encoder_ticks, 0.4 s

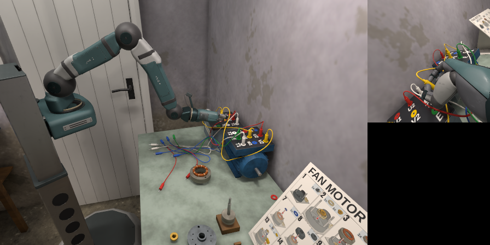R joints 38 55 106 -56 76, 620 -390 179, 94 1 -34, 2 -100 4, 0, tips 17 37 105, 19 57 108, 7 45 63. Torso joints 754. Base. Camera -112 -967 657, 56 67 -49, 75 -66 -3
2479,2672,3249,1407,2913,0,17,37,105,19,57,108,7,45,63,754,0,0,2048

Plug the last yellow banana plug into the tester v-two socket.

2421,2758,3105,1423,2976,0,20,52,97,22,42,98,7,45,63,754,0,0,2048
